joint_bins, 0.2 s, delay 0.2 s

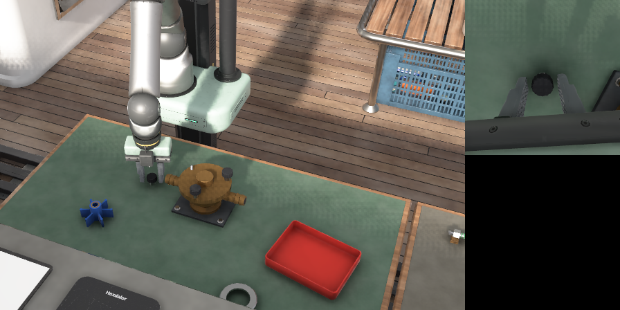R joints -21 24 -1 119 1 37 -1, 450 147 25, -1 0 -100, -33 94 0, 38. Torso joints 343. Camera 1408 740 1081, -70 -27 -66, -37 93 1

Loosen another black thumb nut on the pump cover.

111 119 109 124 137 142 200 88 128
